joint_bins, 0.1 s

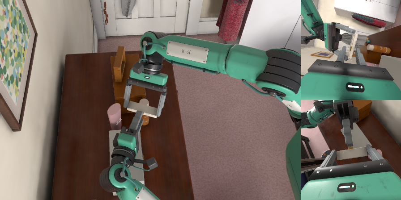R joints 146 -16 143 91 69 86 -115, 639 -239 1392, 21 58 -79, 94 -35 -1, 99. L joints 68 -9 -31 57 -70 77 -148, 650 -206 1381, -34 -94 -1, -2 2 -100, 31. Torso joints 787. Camera 645 340 2246, -3 -58 -81, -100 4 1

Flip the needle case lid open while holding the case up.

128 128 128 128 128 128 128 207 128 128 128 128 128 129 127 73 128
